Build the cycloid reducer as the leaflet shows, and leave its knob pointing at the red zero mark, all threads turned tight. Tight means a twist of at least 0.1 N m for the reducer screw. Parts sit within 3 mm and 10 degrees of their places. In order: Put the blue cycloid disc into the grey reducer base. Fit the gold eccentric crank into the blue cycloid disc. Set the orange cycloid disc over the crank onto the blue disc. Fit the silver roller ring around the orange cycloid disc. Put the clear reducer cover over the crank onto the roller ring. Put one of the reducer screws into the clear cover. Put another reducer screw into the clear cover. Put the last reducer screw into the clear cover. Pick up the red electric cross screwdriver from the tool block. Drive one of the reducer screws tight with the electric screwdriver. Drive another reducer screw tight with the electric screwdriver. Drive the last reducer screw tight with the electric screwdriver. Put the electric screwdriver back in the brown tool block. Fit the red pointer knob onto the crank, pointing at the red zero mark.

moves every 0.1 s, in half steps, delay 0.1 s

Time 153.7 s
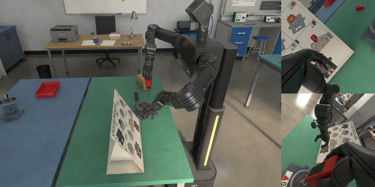C530 R516643549500600501482501402036t512510604i519558606m504559605r490559603l477554592e523584645 L510686493500600500599500490042t512488604i520433605m505433605r492466555l482467550e553604427

hold
R506504498498498501500
Rt502534491i498481494r500494498
hold
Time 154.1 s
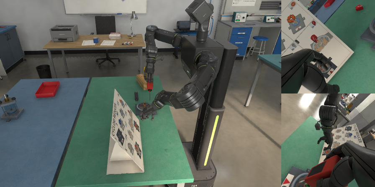C530 R517645548500600500484500401036t512510604i519558606m504559605r490559603l477554592e522586644 L510686493500600500599500490042t512488604i520433605m505433605r492466555l482467550e553604427

hold
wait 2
R501498502
Rt503535490
R501498502
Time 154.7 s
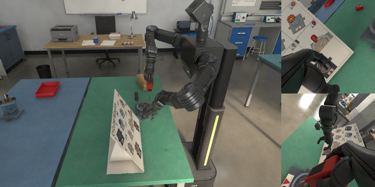C530 R517645548500600500483500401036t512510604i518558606m504559605r490559602l477554592e522586644 L510686493500600500599500490042t512488604i520433605m505433605r492466555l482467550e553604427

hold
hold
R488502510
R476508518500500503500
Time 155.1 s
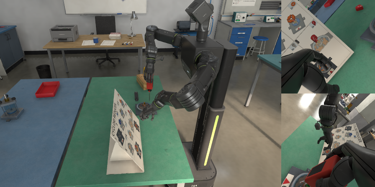C530 R516645548500600500483500401036t513510604i518558606m504559605r490558602l477554592e522586644 L510686493500600500599500490042t512488604i520433605m505433605r492466555l482467550e553604427

R474518519
R485526513
R495526507501500502500
R501522502
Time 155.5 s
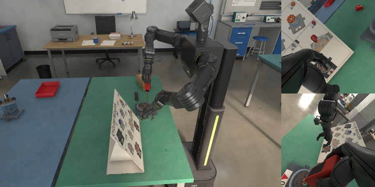C530 R513649550499600500483500401036t513510604i518558606m504559605r490558602l477554592e523588646 L510686493500600500599500490042t512488604i520433605m505433605r492466555l482467550e553604427

R503516500
R503512500
hold
hold
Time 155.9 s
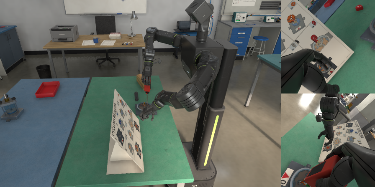C530 R513651550499600500483500401036t513510604i518558606m504559605r490558602l477554592e522590645 L510686493500600500599500490042t512488604i520433605m505433605r492466555l482467550e553604427

R501500502
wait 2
R501502502
R501504502
R503508500
R503510500
hold
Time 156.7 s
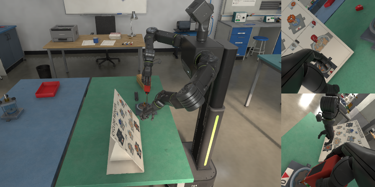C530 R513652550499600500483500401036t513510604i518558606m504558605r490558602l477554592e522590645 L510686493500600500599500490042t512488604i520433605m505433605r492466555l482467550e553604427

R501510502
hold
hold
Rr500496499
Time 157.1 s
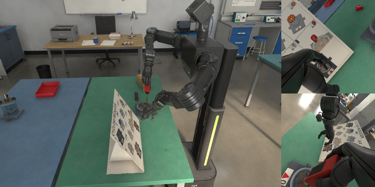C530 R513652550499600500483500401036t513510604i518558606m504558605r490558602l477554592e522590645 L510686493500600500599500490042t512488604i520433605m505433605r492466555l482467550e553604427

hold
hold
R500510503
hold
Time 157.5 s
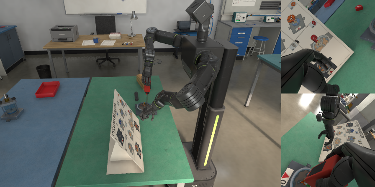C530 R513652550499600500483500401036t513510604i518558606m504558605r490558602l477554592e522590645 L510686493500600500599500490042t512488604i520433605m505433605r492466555l482467550e553604427

hold
hold
hold
R501508502
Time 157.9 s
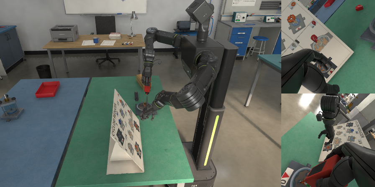C530 R513652550499600500484500401036t513510604i518558606m504558605r490558602l477554592e522590645 L510686493500600500599500490042t512488604i520433605m505433605r492466555l482467550e553604427

hold
hold
R503508503
hold
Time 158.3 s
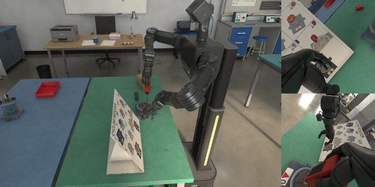C530 R513652550499600500483500401036t513510604i518558606m504558605r490558602l477554592e522590645 L510686493500600500599500490042t512488604i520433605m505433605r492466555l482467550e553604427

R503508503
R501508502
R501508502
hold
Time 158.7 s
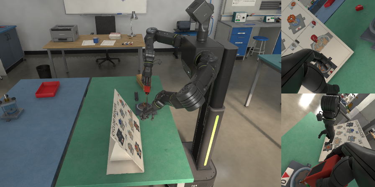C530 R513653550499600500484500401036t513510604i518558606m504558605r490558602l477554592e522591645 L510686493500600500599500490042t512488604i520433605m505433605r492466555l482467550e553604427

R501508502t501534490i498480493m499490496
hold
R501508502
hold
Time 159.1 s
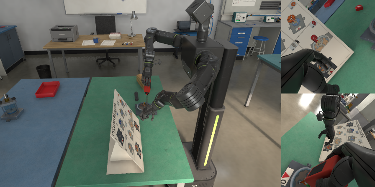C530 R513653550499600500483500401036t513509604i516558605m503558604r489558602l477554592e522591645 L510686493500600500599500490042t512488604i520433605m505433605r492466555l482467550e553604427

R501508502
hold
hold
Rt500535491i501481494m501491497r501497500
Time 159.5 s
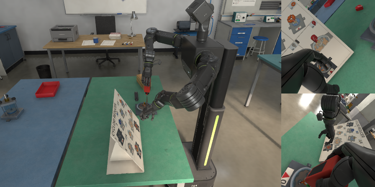C530 R513653550499600500483500401036t513509604i516558605m502558604r489558602l477554592e522591645 L510686493500600500599500490042t512488604i520433605m505433605r492466555l482467550e553604427

hold
R501508502
Rt513536492i499485495r500492498
R497508503t517536492 L500500500
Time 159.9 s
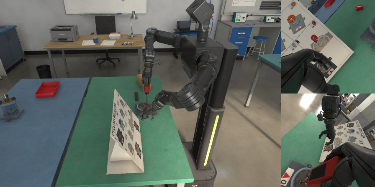C530 R513653550499600500485500401035t501509603i519555605m504559605r491563603l477554592e522591645 L510686493500600500599500490042t512488604i520433605m505433605r492466555l482467550e553604427

hold
Rt520536491m500489496r499492498
hold
Rt521537491
